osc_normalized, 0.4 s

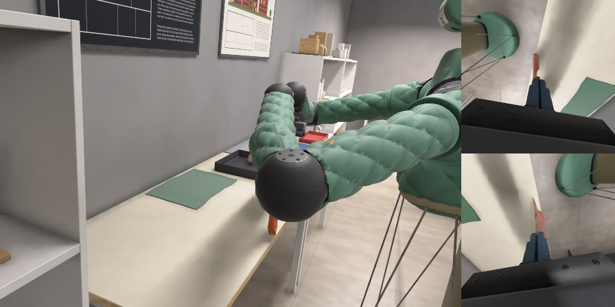R 538 81 292, 0 12 -99, -100 -1 0, 2. L 538 195 297, 0 -18 -98, 100 2 0, 2. Base. Camera 246 1229 618, 38 -88 -28, -91 -42 8

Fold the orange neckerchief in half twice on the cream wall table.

[0.169, 0.027, -0.164, 0.007, 0.000, -0.012, 1.00, 0.170, -0.001, -0.172, 0.000, 0.000, 0.000, 1.00, 0.000, 0.000, 0.000]
